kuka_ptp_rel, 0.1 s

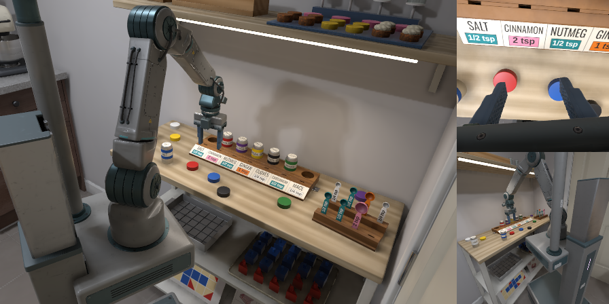R joints -46 19 -15 116 6 45 -5, 423 233 952, 1 -1 -100, 53 -85 1, 66. Torso joints 495. Base. Camera -134 -684 1544, 50 71 -50, 84 -55 6

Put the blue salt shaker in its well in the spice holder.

PTP_REL {A1 -1.98, A2 -0.37, A3 1.12, A4 0.65, A5 -0.26, A6 -0.49, A7 1.74}
